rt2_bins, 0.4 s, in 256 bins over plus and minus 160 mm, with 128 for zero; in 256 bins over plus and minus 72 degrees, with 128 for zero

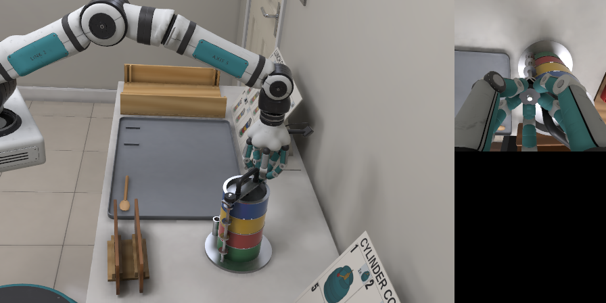R 646 -364 219, 0 0 -100, -96 -27 0, 19, tips 0 -18 146, 17 -4 146, 10 14 145, -11 13 146, -17 -6 146. Base. Camera -69 -1286 997, 46 71 -53, 87 -49 9

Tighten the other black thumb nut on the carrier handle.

0 128 128 128 128 128 128 221 128 110 140 153 120 148 146 145 146 114 148 145 102 127 147 128 128 128
